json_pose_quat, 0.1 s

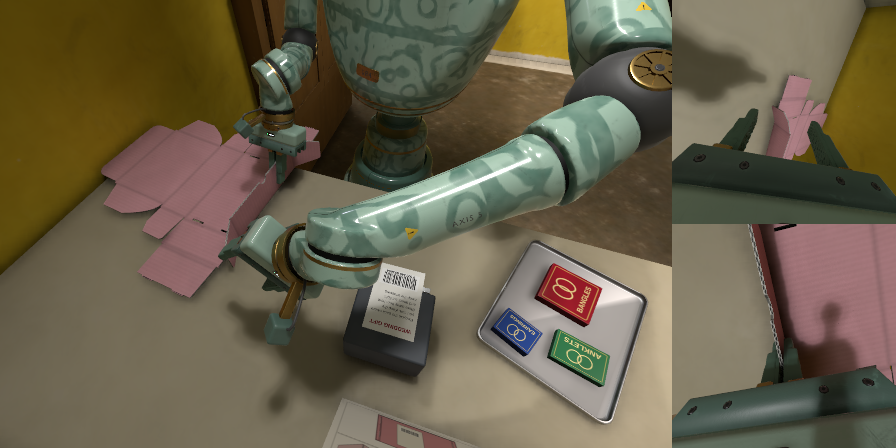R 392 -49 40, 29 8 -95, 30 -95 0, 3. L 596 149 139, 26 -67 -70, 24 -65 72, 70. Base. Camera 664 402 546, -42 -42 -81, -68 73 -3
{"right": {"position": [0.392, -0.049, 0.040], "rotation": [0.021, -0.977, -0.150, -0.149], "gripper": 0.003}, "left": {"position": [0.596, 0.149, 0.139], "rotation": [0.382, 0.907, 0.164, 0.073], "gripper": 0.070}, "base": [0.000, 0.000, 0.000]}

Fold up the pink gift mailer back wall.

{"right": {"position": [0.374, -0.044, 0.039], "rotation": [0.033, -0.964, -0.219, -0.144], "gripper": 0.000}, "left": {"position": [0.596, 0.148, 0.139]}}
